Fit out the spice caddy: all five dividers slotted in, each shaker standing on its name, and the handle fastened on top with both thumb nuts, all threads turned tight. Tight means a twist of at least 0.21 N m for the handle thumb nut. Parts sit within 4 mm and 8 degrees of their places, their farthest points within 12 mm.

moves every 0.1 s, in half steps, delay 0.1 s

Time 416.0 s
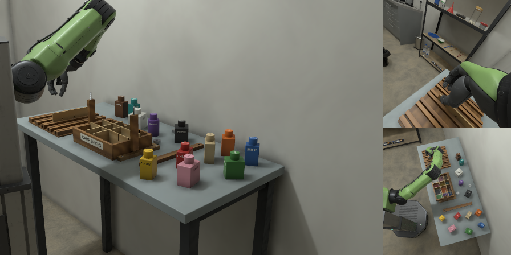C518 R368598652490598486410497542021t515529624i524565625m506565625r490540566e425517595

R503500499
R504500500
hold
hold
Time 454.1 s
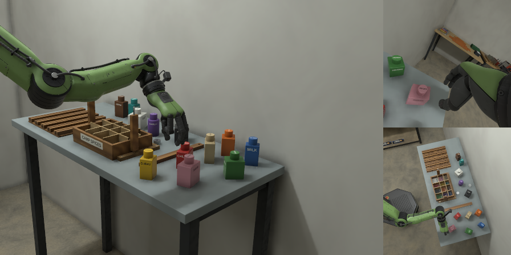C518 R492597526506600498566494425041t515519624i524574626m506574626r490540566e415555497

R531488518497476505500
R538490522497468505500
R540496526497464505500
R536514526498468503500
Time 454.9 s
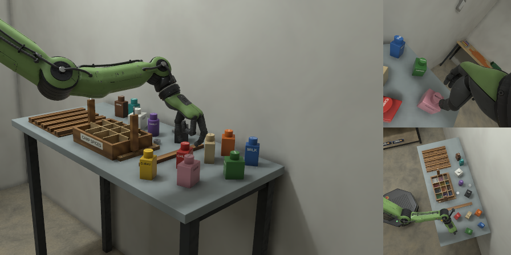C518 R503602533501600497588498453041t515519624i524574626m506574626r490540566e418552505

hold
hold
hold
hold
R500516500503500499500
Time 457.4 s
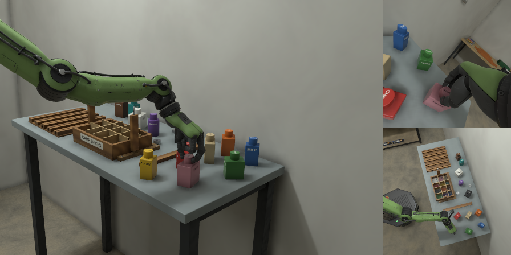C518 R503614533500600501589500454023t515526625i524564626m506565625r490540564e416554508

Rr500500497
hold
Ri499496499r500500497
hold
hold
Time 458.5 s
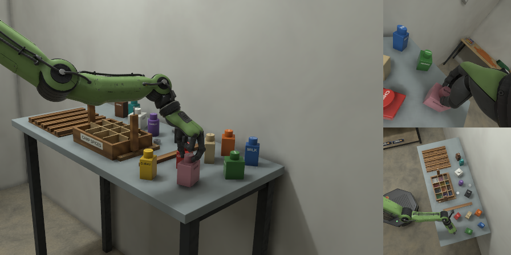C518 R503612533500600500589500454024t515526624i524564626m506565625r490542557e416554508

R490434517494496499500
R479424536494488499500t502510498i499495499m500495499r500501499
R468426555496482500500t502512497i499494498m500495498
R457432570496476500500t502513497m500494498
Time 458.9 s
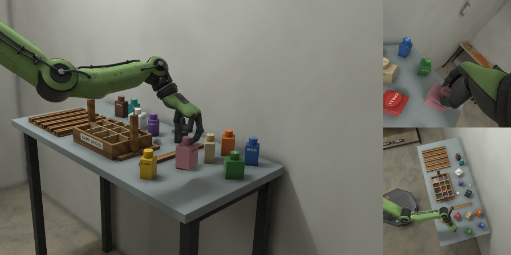C518 R500599538502600496591497459023t515526625i524564626m506565625r490543556e417553506

R452438578497470501500
R447448583497468501500
R444456583500466500500t501512497
R447466575502468501500
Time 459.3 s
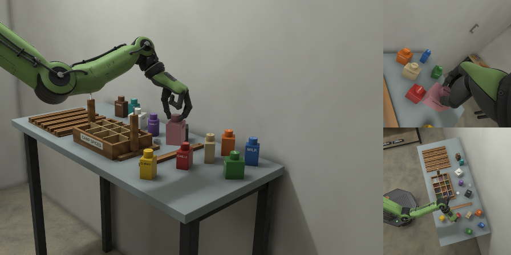C518 R490587554502600495598497479023t516526624i524564625m506564625r490543556e415556508

R455474566502472501500
R465482552502480501500
R473490538502486501500
R486494520501492498500
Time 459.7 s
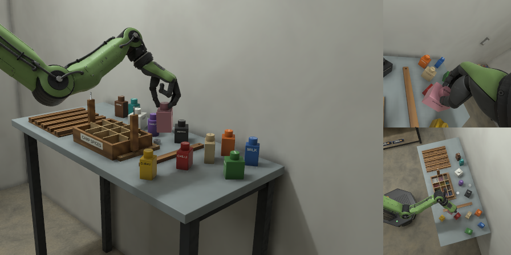C518 R482582566503600496600497496023t516526624i524564625m506564625r490543556e412559513

hold
R499498502500500500500
hold
hold
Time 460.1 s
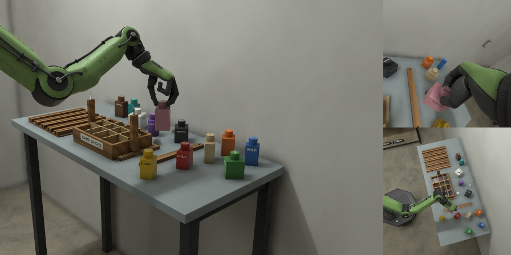C518 R481582567503600497600496499023t516526624i524564625m506564625r490543556e411559513

B500500501
B500500511
B500500528
R498498503 B500500547
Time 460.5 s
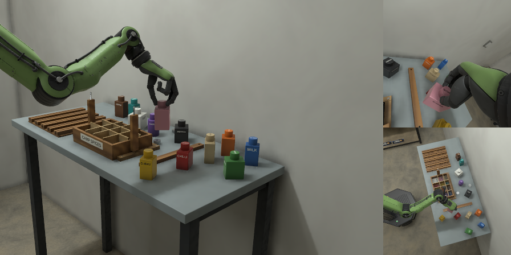C518 R480582570503600497600497501023t516526624i524564625m506564625r490543556e411559514

B500500559
B500500562
R499498502 B500500557
B500500542
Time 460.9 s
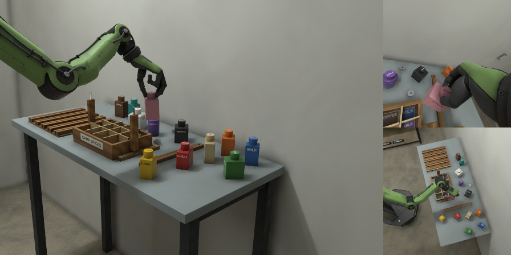C518 R467582599504600497599497517023t516526624i524564625m506564625r490543556e409559531

B500500522
R500500496
R503500495
hold
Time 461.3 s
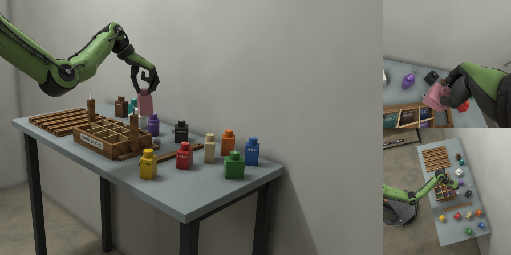C518 R462582608504600497597497523023t516526624i524564625m506564625r490543556e408559539

R499498502
hold
hold
hold
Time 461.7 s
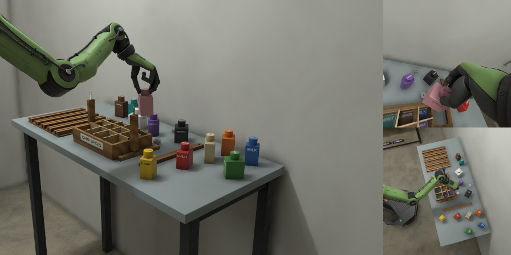C518 R463582608504600498597497522023t516526624i524564625m506564625r490543556e408559539

R485498505500494500500
R469498514500488500500
R448498525499482502500t500512497
R431498531499476502500
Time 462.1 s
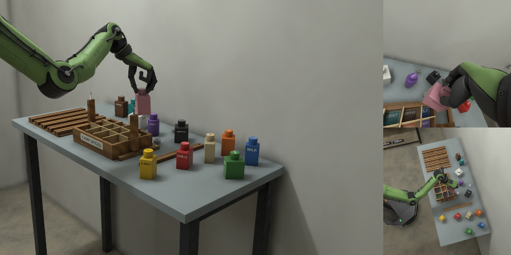C518 R459582609504600498596497528023t516526624i524564625m506564625r490543556e407560539

R413502537498470503500
R402504540498464503500
R397506542501462503500
R395512541501462503500
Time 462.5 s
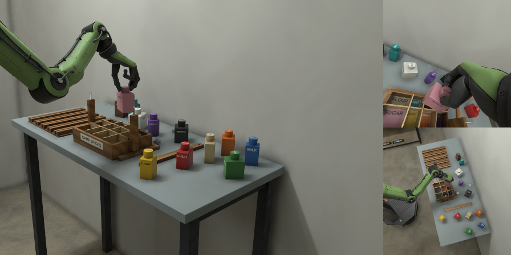C518 R441582617503600497587499549023t515526624i524564625m506565625r490543556e399565542

R403524536500464504500
R416532532500468504500
R443544522501478503500
R467550513501486503500
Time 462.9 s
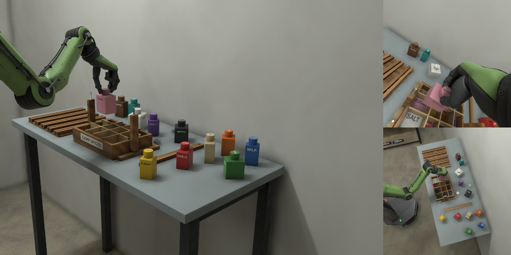C518 R423588624501600498573500568023t515526624i524564625m506565625r490543556e388572544

R485548505
R495538501502498501500
R497522501502500501500
hold
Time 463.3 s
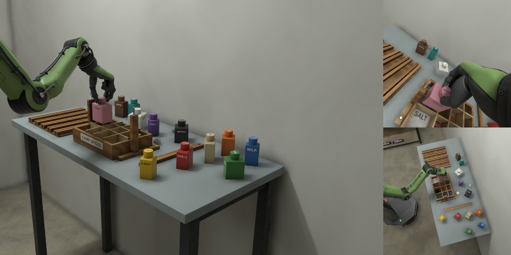C518 R420597625500600499570501571023t515526624i524564625m506565625r490543556e384575542

hold
hold
hold
R500498500502502501500
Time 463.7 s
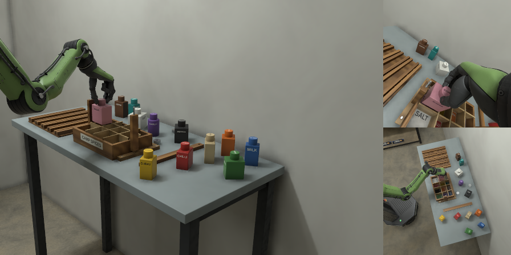C518 R420597625500600499570501571023t515526624i524564625m506565625r490543556e383575541

R500498500501504503500
R500498500501504503500
hold
hold
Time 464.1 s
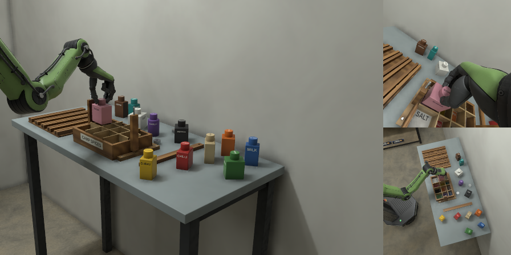C518 R420597625499600500572501569023t515526624i524564625m506565625r490543556e384575542

hold
hold
R500510500
R500524500
R498534499
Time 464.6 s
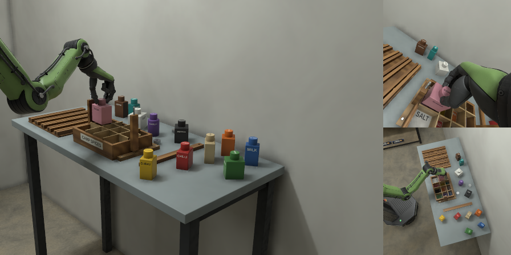C518 R420597625499600500572501569023t515526624i524564625m506565625r490543556e384575541

R498538499
R500540500502498501500
R500540500
R500536500
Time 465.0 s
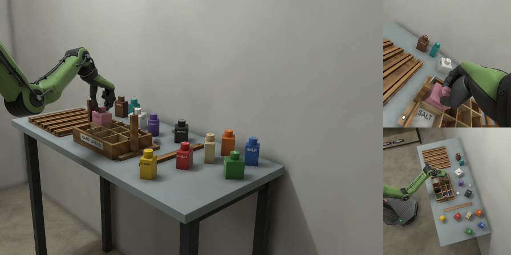C518 R420605625498600500571502570023t515526624i524564625m506565625r490543556e382576539

R500528500
R498516499
R498504499500500500500
hold
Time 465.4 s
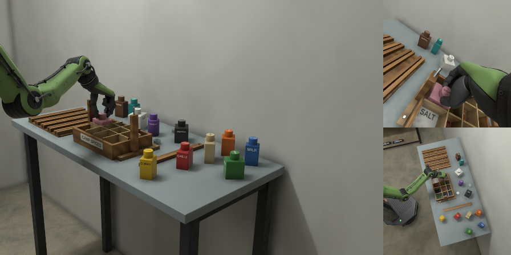C518 R420611625497600500571502570023t515526624i524564625m506565625r490543556e381577538

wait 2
Rt501506499i500497499m500497499
R500498500t499500500i500499500m500499500
Rt500498500i500502500m500502500
R500496500t500498500i500503500m500503500
R500490500t500497500i500504500m500504500
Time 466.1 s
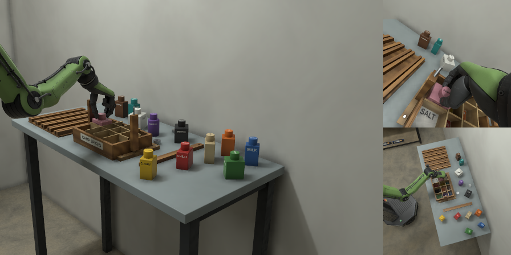C518 R420611625497600500571502570026t515524625i524565625m506566625r490543556e381577538

R500484500t500495500i500507500m500507500r500499502
R499476502t500496500r500498506
R499468502t500498500r500497507
R500462500498502499500r500498506
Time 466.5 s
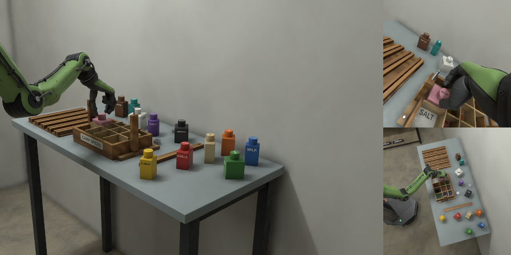C518 R420607625498600500571502570037t515520625i524572625m506573625r490541559e382577539

R500462500t500501500r500499505
R500472500
R500482500
hold
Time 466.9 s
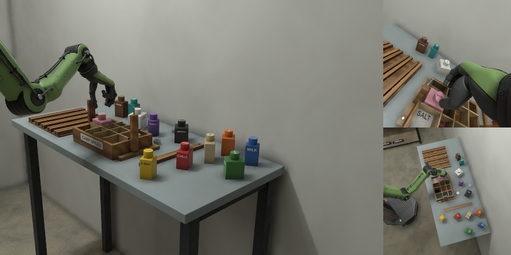C518 R420601625498600499572502570037t515521625i524572625m506573625r490540565e383576540

hold
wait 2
R499486502
R498472503499498497500t500499500i500501500
R500460516499492495500
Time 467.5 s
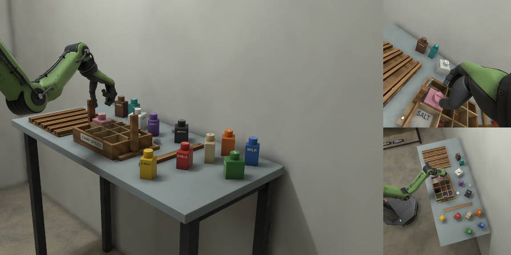C518 R420600625498600499572502569037t515521625i524572625m506573625r490540566e383575541

R500458528497484494500i500501500m500501500
R501464542495478493500
R500476551494474490500t500499500i500501500
R501486549494474490500
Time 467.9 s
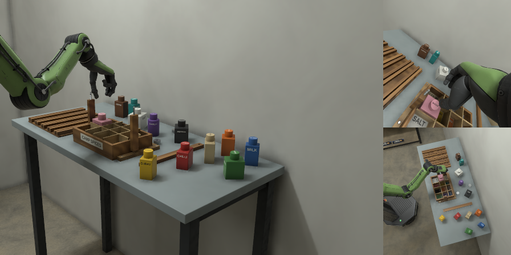C518 R420592630503600497565500576039t515520625i524573625m506574625r490540566e384572547

R499492541496476491500
R501496531498482492500
R499498522499488495500
R497500512499494497500
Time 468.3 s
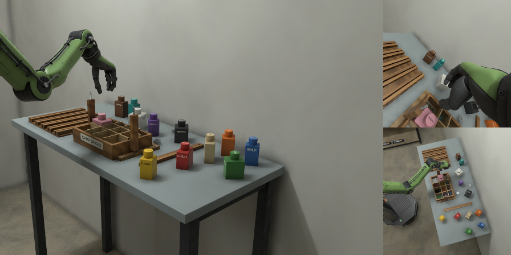C518 R421589638510599495551499586040t515519625i524574625m506574625r490540566e383569555

hold
hold
R500500500500500500500
B501500499
B506500490
